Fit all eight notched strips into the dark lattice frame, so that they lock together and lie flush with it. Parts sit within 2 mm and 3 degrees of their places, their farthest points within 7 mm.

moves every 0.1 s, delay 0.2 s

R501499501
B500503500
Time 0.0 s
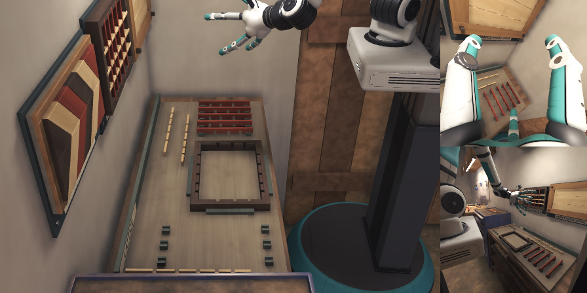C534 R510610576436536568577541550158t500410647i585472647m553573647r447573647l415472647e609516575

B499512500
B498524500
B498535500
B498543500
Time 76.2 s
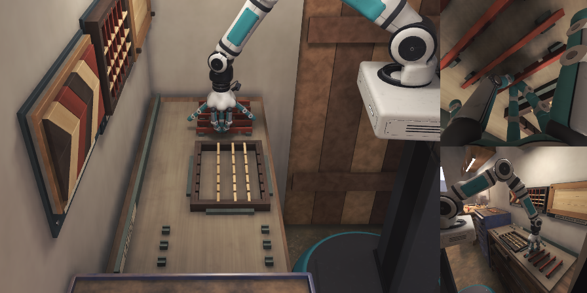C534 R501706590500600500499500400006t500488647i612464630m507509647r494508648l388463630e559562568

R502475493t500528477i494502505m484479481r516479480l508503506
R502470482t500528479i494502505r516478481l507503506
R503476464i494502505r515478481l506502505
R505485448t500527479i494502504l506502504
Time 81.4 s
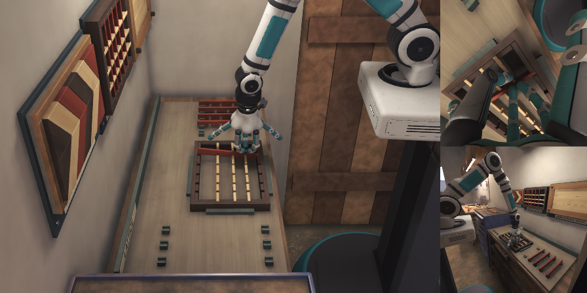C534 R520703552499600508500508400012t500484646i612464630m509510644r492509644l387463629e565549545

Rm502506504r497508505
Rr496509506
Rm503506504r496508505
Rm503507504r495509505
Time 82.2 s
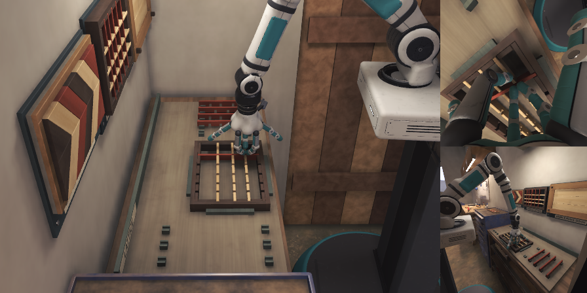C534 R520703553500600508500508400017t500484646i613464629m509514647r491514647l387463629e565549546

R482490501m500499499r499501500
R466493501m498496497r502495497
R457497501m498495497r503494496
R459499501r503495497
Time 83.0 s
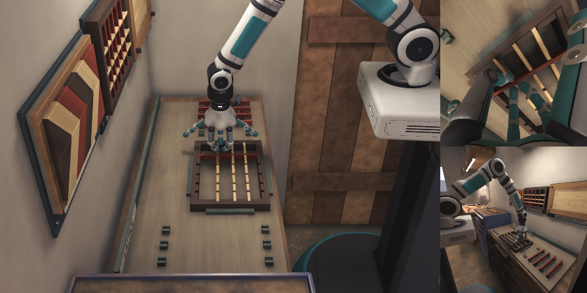C534 R499700553500600509500509400018t500484646i613464629m510514646r490514647l387463629e560556545

R501506501
R501507500
R501508500
R501508500
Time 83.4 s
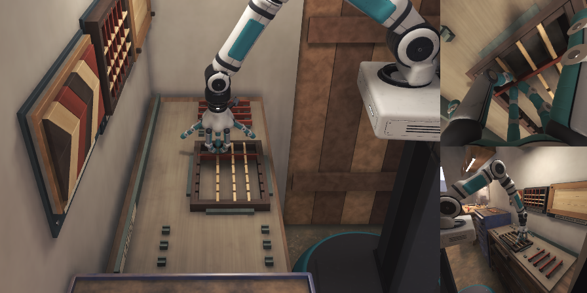C534 R498703553500600508500508400017t500484646i613464629m510513647r490514647l387463629e558557545

R501507500
R502507501
Rm501503502r499502502
Rm502504503r498503503
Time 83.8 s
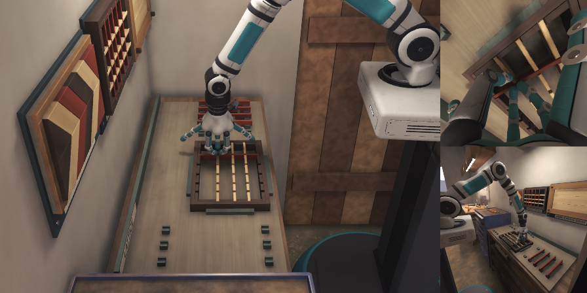C534 R498704553499600508500508400013t500484646i613464629m508510645r492511645l387463629e557559545

R503506502m502505503
Rm502506503r497504503
Rm502507504r497505504
R503502502m503507504r496505504
R503498502m503508504r496505504
R503498501m503507504r496505504
R502496502m503506503r496504503
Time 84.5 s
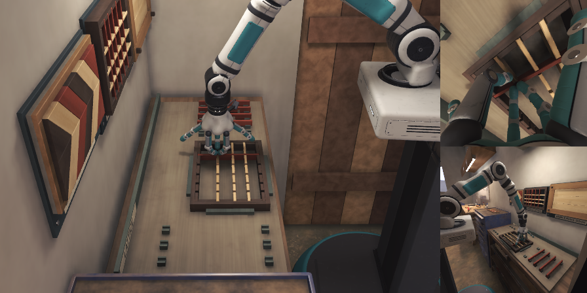C534 R498704553499600508500508400015t500484646i613464629m508512646r492512646l387463629e558558546

R502486508m503504502
R502477517499500500500m501500500r499501500
R503478534498500500500m499496498r502498498
R504486550497500500500r502497498
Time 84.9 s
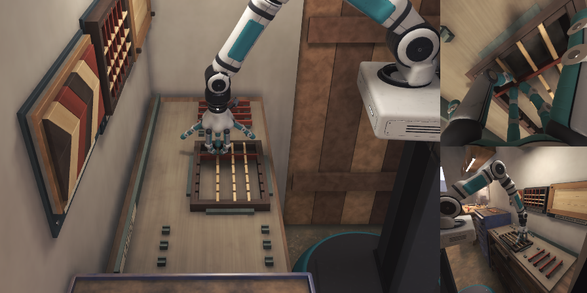C534 R498700555500600508500508400023t500484646i613464629m511518649r488516649l387463629e560555547

R504493559497501500500
R503497560497501500500m499498499
R503499560498500500500r501499499
R504500560498500500500
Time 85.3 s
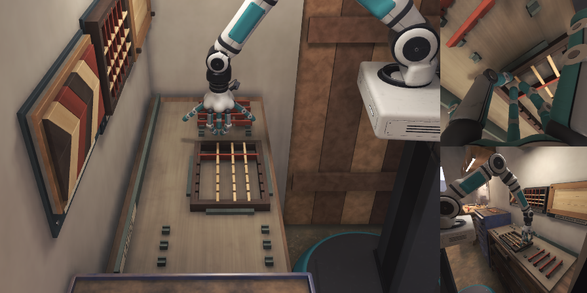C534 R499695576500600504499504400018t500484646i613464629m510515647r490514647l387463629e563554560

R504499560
R504500560499501500500
R503501559
R503503556
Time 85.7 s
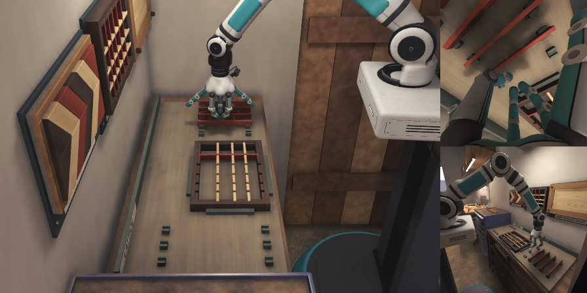C534 R501695602500600501499501400017t500484646i613464629m510514647r490513646l387463629e565558574

R503507546500500500500
R502512535
R502514520
R501511508
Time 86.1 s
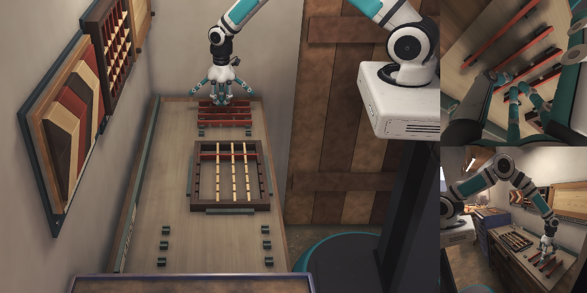C534 R502697624500600499498499400017t500484646i613464629m510514647r491513646l387463629e565566584

R501506501
hold
hold
hold
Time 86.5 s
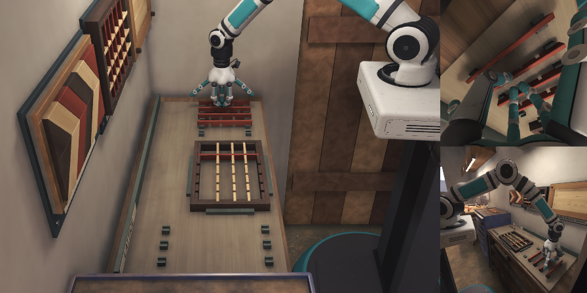C534 R502702627500600500499500400017t500484646i613464629m510514647r491513646l387463629e564569586

hold
R501501500
R501503501500499500500
R501506501
R501508500
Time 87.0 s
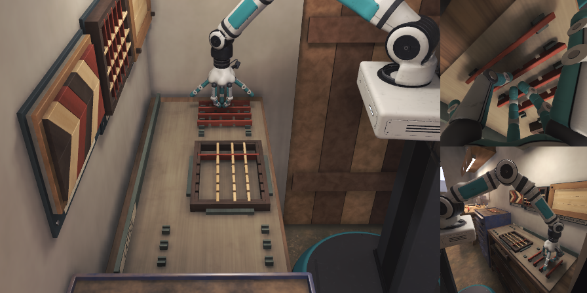C534 R502702628500600500499500400017t500484646i613464629m510514647r491513646l387463629e564570586

R501507499
R501504499
R501502499
hold
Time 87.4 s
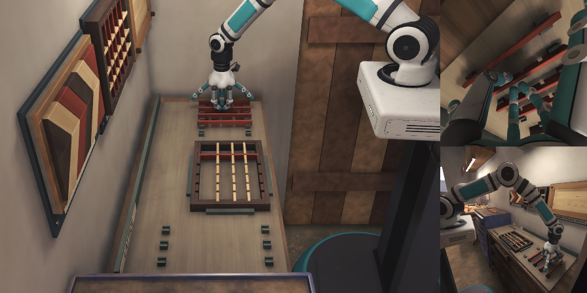C534 R502705628500600500499500400017t500484646i613464629m510514647r491513646l387463629e563572587

hold
R501499500
Rt500501500m499498500r501499500
R501500500t500505500m497496500r503496500
Rm497496500
Rt500505500m497495500r503496500
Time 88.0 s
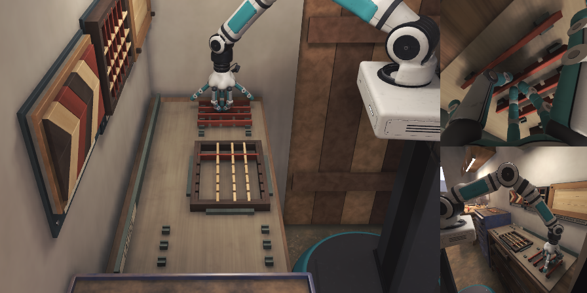C534 R502706628500600500499500400014t500485646i613464629m509512647r491512647l387463629e563572587

Rt500505500m497495500r503496500
Rt500499500m497497500r500499500
Rt500511493i498501502m493491493r506491493l501501501
R501494499t500521484i495501504m488483485r512483486l504502504
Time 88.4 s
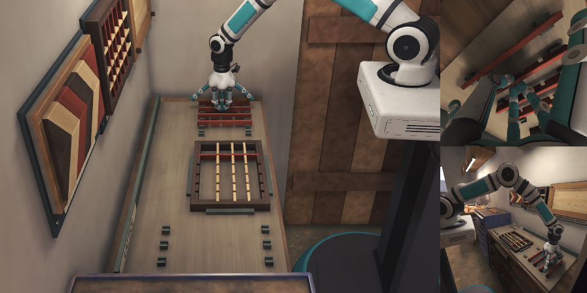C534 R502706628500600500499500400008t500488648i613464629m507510648r493510648l387463629e563572587

R501486498t500529477i494502505m484478479r516479480l506502505
R501476493i494502505m485479481r515480482l506502505
R501471484t500527479i494502505l506502505
R502475466i494502505l506502505
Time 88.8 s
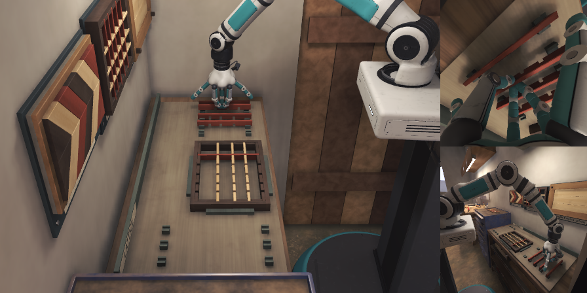C534 R502701626500600500499500400004t500490645i607465633m505508646r494508646l393465634e564568585

R502484449i494502504l506502505
R502492440i494502504l506502504
R502497438i494502504l503501502
R503499438i493502504
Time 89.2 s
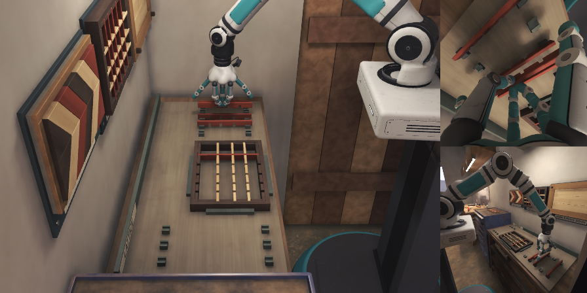C534 R502694607500600500499500400004t500490645i600468639m505508646r494508646l399467639e566558575

R503499439i493502504m486479481l503501502
R503499439i493502504
R502499438
R502499438
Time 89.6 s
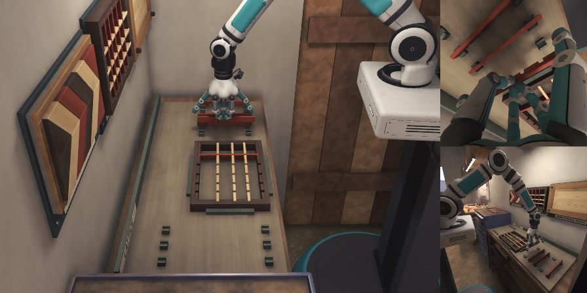C534 R503693581500600501499501400004t500490645i593470643m505508646r494508646l402468641e565552562

R503499439
R503499440
R503501443
R502506451
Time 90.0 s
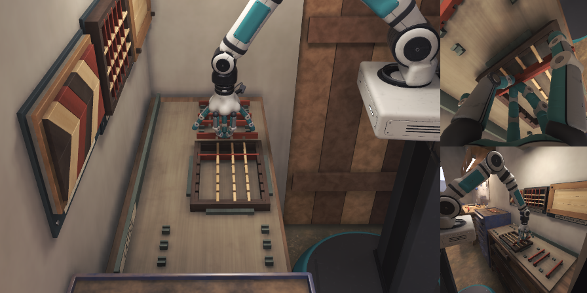C534 R504693554500600501499501400004t500490645i590471645m505508646r494508646l404469642e565549548

R502510462
R501511478
R501510491i499500500m486478480r513480483
R501506499
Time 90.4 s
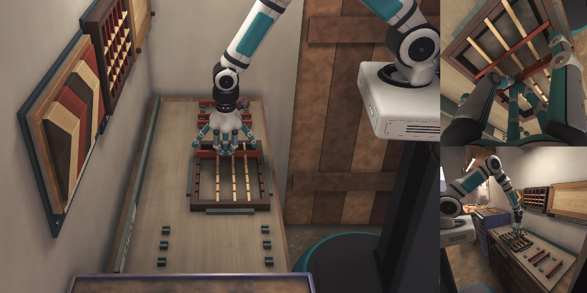C534 R504697537500600501499501400004t500490645i590471645m505508646r494508646l404469642e563551540

hold
R501499501
hold
hold
R501502500499499501500
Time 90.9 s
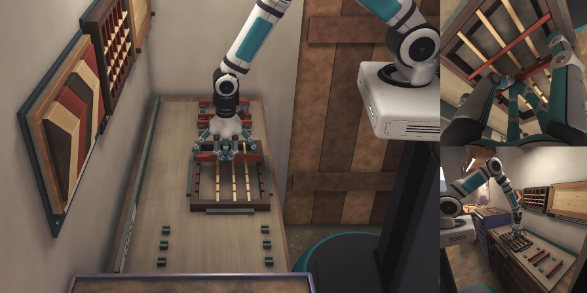C534 R504699537500600500499500400004t500490645i589471645m505508646r494508646l404469642e562552539

R501505500
R502506500499500501500
R501505501
R501504501
R501504501
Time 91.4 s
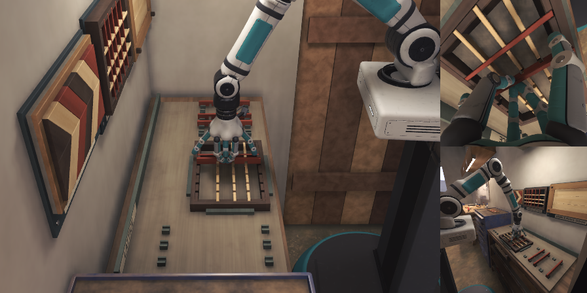C534 R504701536499600499500499400004t500490645i589471645m505508646r494508646l404469642e561554540

hold
hold
hold
R501501501t500514491m492488491r507489493
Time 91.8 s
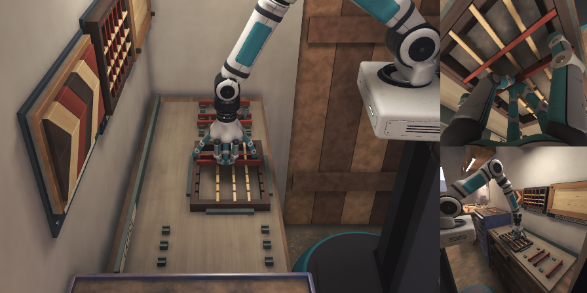C534 R504703536499600499500499400004t500490645i589471645m505508646r494508646l404469642e560554540

R501503500t500499500m500499500r500499500
Rm500501500r500501500
R501501501
Rt500500499m500501499r500501499
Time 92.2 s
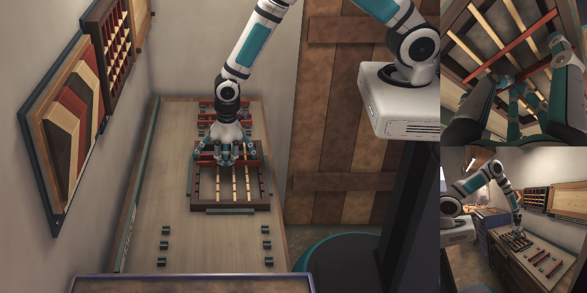C534 R504704536499600499500499400007t500488646i589471645m506509647r493509647l404469642e560555539

Rr500501499
R501498501t500497499m501502499r499502499
R501495500
R501491500m501501500r499501500
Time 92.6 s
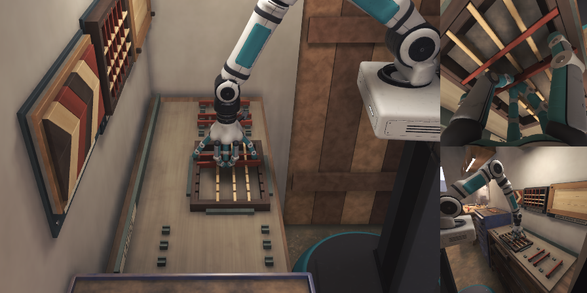C534 R504704536499600499500499400010t500487645i589471645m507510646r492511646l404469642e560555539

R500489502501500500500t500499501i511497494m502502501r499501501l493498495
R492489506503500499500i513496492r499501501l488496491
R485491509506500499500t500499501i513496492l488496490
R486496508506500499500t500499501i512496491m501501500r499501500l491497492
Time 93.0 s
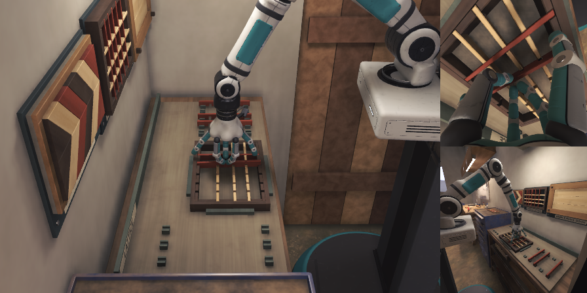C534 R503700537499600501500501400014t500485646i596469641m509512646r491512646l399467639e561553539

R491500505506500500500i509497494l493498494
R496502503i507498495
R500503501i505498496
R501505500i504499497
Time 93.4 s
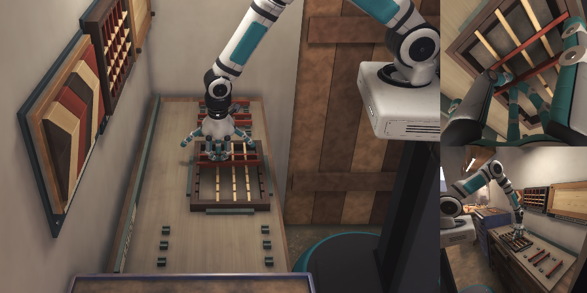C534 R498700540500600509500509400016t500484647i609465633m509513646r490513646l388464630e559556538

R501507500
R501508500
R501508500
R501508501m501503502
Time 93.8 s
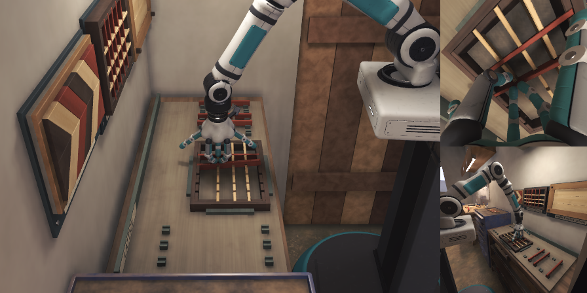C534 R498702539500600509500509400015t500484647i613464629m509511645r491512646l387464629e558557538

R502509501r499502502
Rm502506504r498503503
Rm503507505r497504504
Rm504509505r496505504
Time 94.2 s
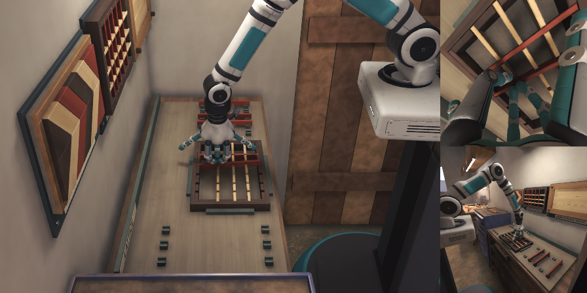C534 R497703539499600508500508400011t500484647i613464629m508509644r493510644l387464629e558558538

Rm504510506r496506505
Rm505511506r495507505
R503502502
R504497502m505512506r494507505
R505494502m506511506r494507505
R509491501m506509504
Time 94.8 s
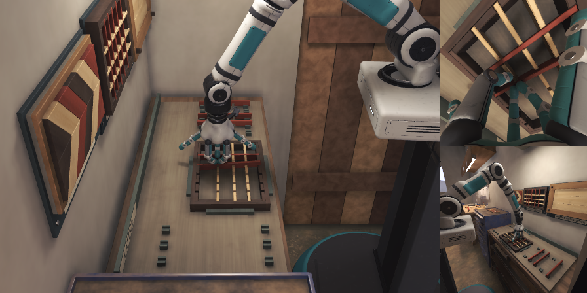C534 R498702539500600508500508400016t500484647i613464629m508513646r491513647l387464629e558557538

R523492501r500499499
R536495501m500498499r503496497
R542497502m497493497
R540499502
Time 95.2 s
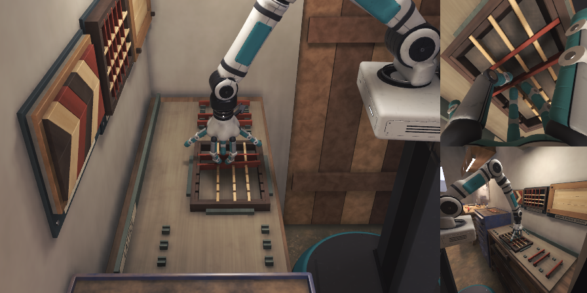C534 R506700539500600509500509400025t500484647i613464629m513521650r488516649l387464629e563552538

R531500501m497495497
R519501501
R509502501
R503504501
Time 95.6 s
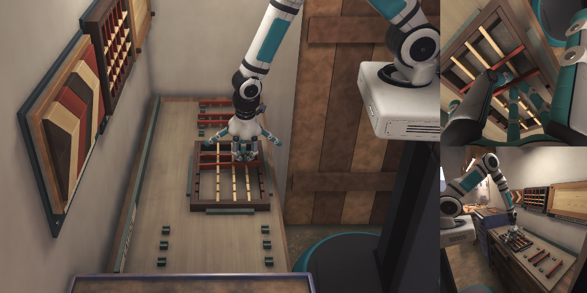C534 R519700540499600509500509400018t500484647i613464629m510514647r490514647l387464629e567547538

R501506500
R501507500
R502510501
R501510501
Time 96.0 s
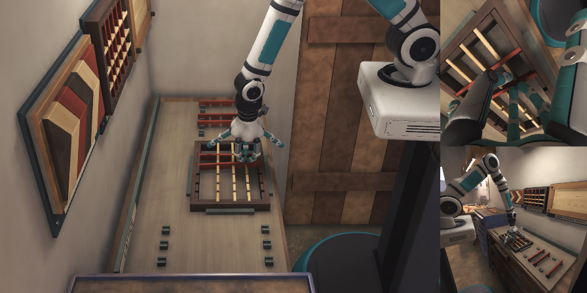C534 R520702539500600509500509400016t500484647i613464629m509513646r491513646l387464629e566548538

R501507501
R502507501
Rm501502502
Rm501503503r498504503
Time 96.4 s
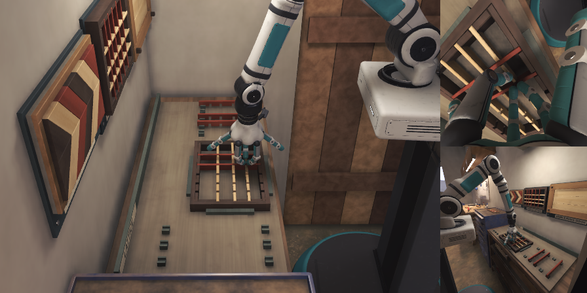C534 R520704539499600508500508400014t500484647i613464629m509511645r491511645l387464629e564550537

Rm502504503
Rm502504504r498505504
Rm502505504r498506504
R502502502m502506504
R502498502m503506504r497507504
R501497502m503506504r497507504
R501496502m504505503
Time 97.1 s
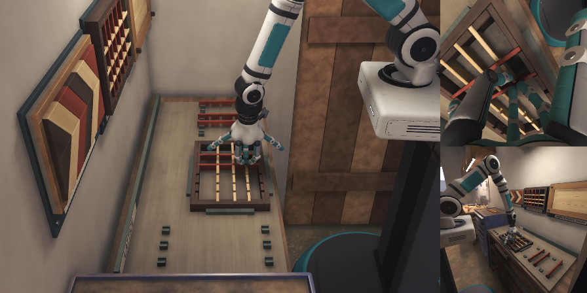C534 R520704539499600508500508400014t500484647i613464629m508512646r491512646l387464629e565549538

R500486509r498504502
R497476519499500500500m501501500r500501500
R493477536497500500500m499497498r501497498
R490486551496500500500
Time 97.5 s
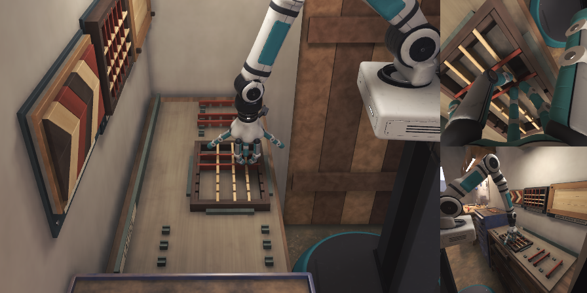C534 R519700542500600508500508400023t500484647i613464629m512517649r488518649l387464629e568546540

R488495560497500500500r501497498
R487498561497500500500m499498499r501498499
R488499561498500500500m499499499
R488499561498500500500
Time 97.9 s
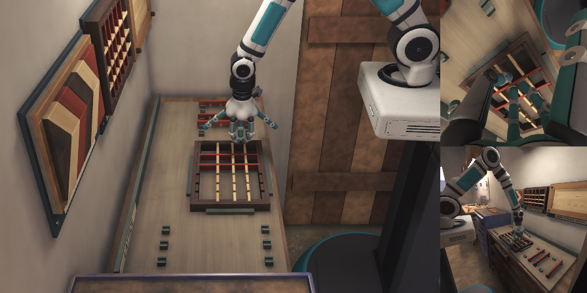C534 R515695563500600503500503400019t500484647i613464629m511514647r490515647l387464629e569546554

R488501560
R488503557
R491508548
R493512536500500500500
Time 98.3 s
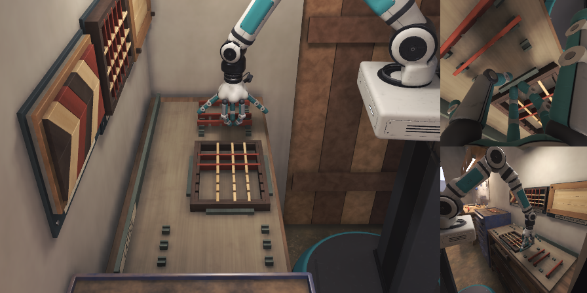C534 R509695589500600500500500400017t500484647i613464629m510513647r490514647l387464629e567552568

R496513521
R499511509
R500506502
R501502500
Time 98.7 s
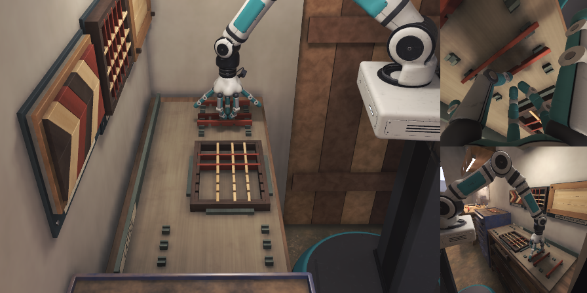C534 R507700602501600499500499400017t500484647i613464629m510513646r490514647l387464629e564559574

hold
hold
R501501499
R501503499
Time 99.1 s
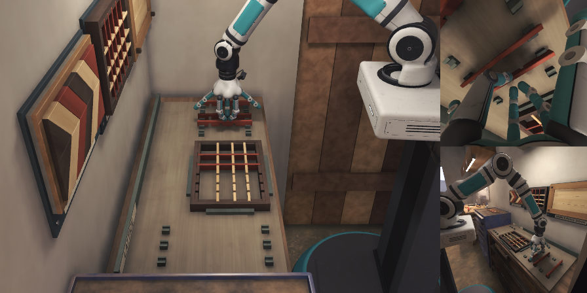C534 R507701603500600500500500400017t500484647i613464629m510513646r490514647l387464629e564559574

R501506500
R501508500
R501508500
R501505500
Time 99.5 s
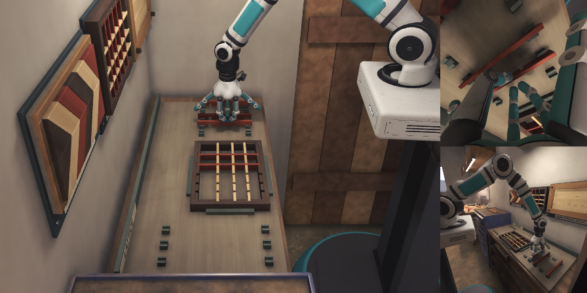C534 R507704602500600500500500400017t500484647i613464629m510513646r490514647l387464629e563561575

hold
hold
hold
R501500500t500504500m498497500r502497500
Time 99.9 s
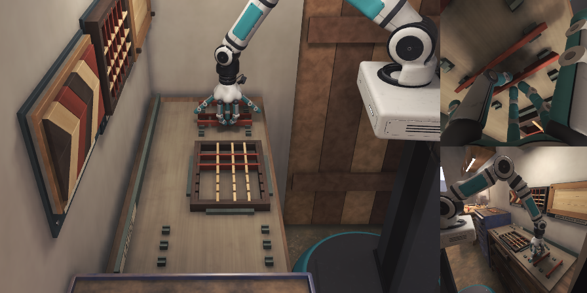C534 R507706602500600500500500400017t500484647i613464629m510513646r490514647l387464629e563562575

R501501500t500505500m497496500r503495500
Rt500505500r503495500
Rt500505500m497496500r504495500
Rt500501500m497496500r504495499
R501498500t500506496m497496497r504495496
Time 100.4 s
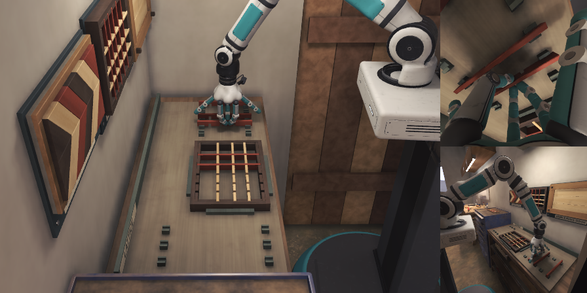C534 R507706602500600500500500400009t500488647i613464629m508510647r492510648l387464629e562562575

R501493500t500517489i497501503m491487490r510487489l504501503
R501487499500501500500t500527479i494502505m486481482r515480481l506502505
R500477496500505500500t500529477i494502505m485479481r516478480l506502505
R500471490500511500500t500528478i494502505l506502505
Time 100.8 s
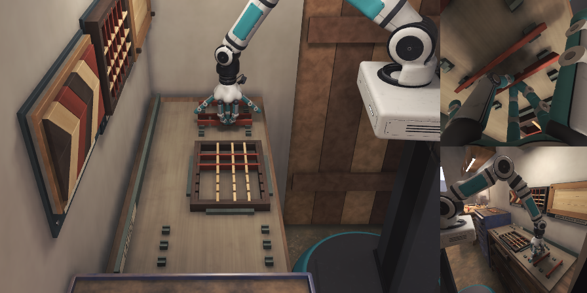C534 R507704602500600500500500400005t500489646i612464630m506508646r494508647l389464631e563560575

R500475480500523500500i494502505l506502505
R500484470500534500500t500527479i494502505l506502505
R500492464500540500500i494502504l506502504
R500497463500543500500i495501504l507502504
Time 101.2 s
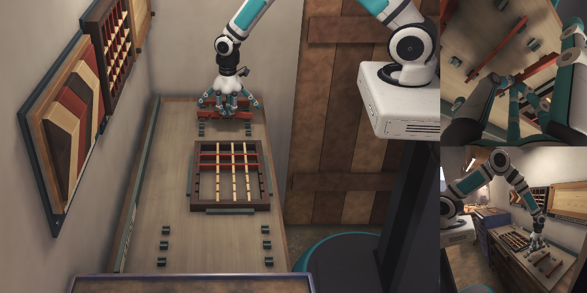C534 R507694596500600500475500403004t500490646i604466637m506508646r495508646l396467637e567553569

R500499463500543500500
R499499463499543500500i496501503l507502504
R500499463499543500500i498501501l507502504
R500499464500543501500i500501500
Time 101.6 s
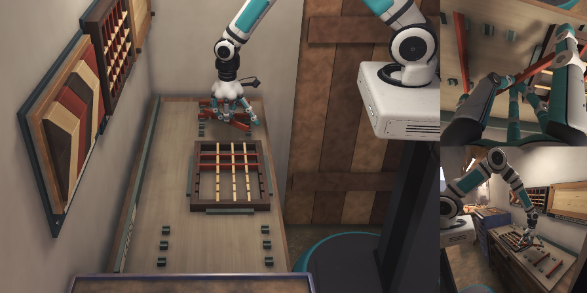C534 R506693580500600500423501436004t500490646i599468640m506508646r495508646l404469641e566550561

R500499464500543500500i502500499
R499499463499543500500
R499500463499544500500
R500500464500544500500
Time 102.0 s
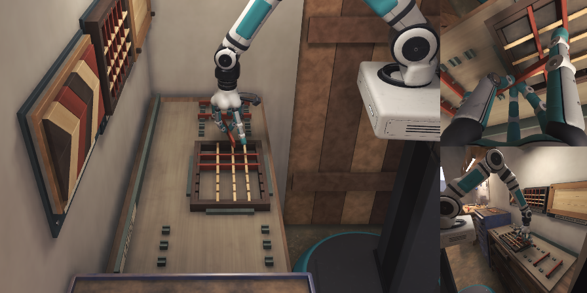C534 R505693564500600500400500494004t500490646i596469643m506508646r495508646l410471645e566549553

R500499464500543500500
R500499464499543501500
R500499464499543501500
R500499464499543500500m487480483r514478481l501500500
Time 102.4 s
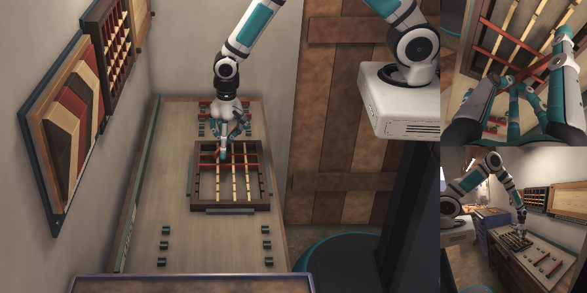C534 R505693548500600501417500555004t500490646i599468641m506508646r495508646l410471645e565549544

R500499464500543500500
R500501466500541500500
R500505471499535500500
R500510478499527500500
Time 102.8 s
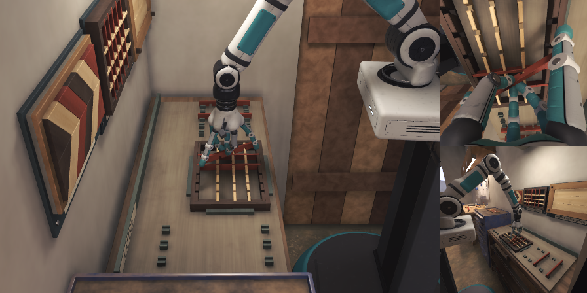C534 R504693533500600501466499594004t500490646i599468641m506508646r494508646l411471645e565549536

R500511487500516500500
R501510495500508501500
R502506499
hold
